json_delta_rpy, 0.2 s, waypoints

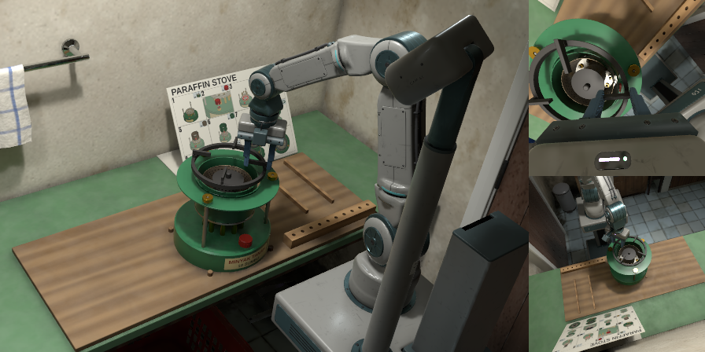R 458 78 288, 0 -1 -100, -69 -72 1, 46. Base. Camera -630 977 1253, 62 -53 -58, -58 -81 12

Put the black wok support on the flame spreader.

{"arm": {"position": {"x": 0.7, "y": 0.8, "z": -2.1}, "rotation": {"roll": 0.4, "pitch": -0.4, "yaw": 0.0}, "grip": 0.27}}
